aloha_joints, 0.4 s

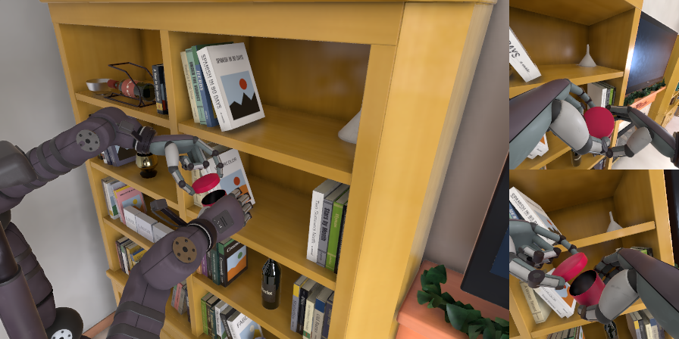R joints -28 -43 15 131 -53 31 99, 368 -114 1512, 60 65 -46, 80 -44 41, 53, tips 16 8 140, 21 76 141, 4 76 141, -12 74 136, -27 71 121. L joints -12 -10 43 85 -4 51 43, 352 -89 1579, 1 -71 -70, -91 28 -30, 38, tips 15 -6 140, 14 -80 140, 7 -37 65, -10 -36 58, -23 -35 52. Torso joints 580. Camera -112 -594 1934, 71 55 -43, 62 -79 1
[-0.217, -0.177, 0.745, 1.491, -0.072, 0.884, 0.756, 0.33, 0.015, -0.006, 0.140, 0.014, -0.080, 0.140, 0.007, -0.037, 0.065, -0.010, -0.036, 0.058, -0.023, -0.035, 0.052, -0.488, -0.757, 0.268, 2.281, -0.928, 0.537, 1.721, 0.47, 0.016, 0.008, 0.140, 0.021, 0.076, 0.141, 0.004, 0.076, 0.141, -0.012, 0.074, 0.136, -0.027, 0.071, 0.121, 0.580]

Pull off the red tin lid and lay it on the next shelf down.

[-0.218, -0.173, 0.749, 1.476, -0.078, 0.897, 0.761, 0.20, 0.017, -0.044, 0.133, 0.018, -0.040, 0.128, 0.007, -0.037, 0.065, -0.010, -0.036, 0.058, -0.023, -0.035, 0.052, -0.489, -0.756, 0.268, 2.280, -0.928, 0.538, 1.720, 0.34, 0.016, 0.046, 0.130, 0.020, 0.052, 0.134, 0.004, 0.063, 0.137, -0.011, 0.069, 0.135, -0.027, 0.071, 0.121, 0.580]
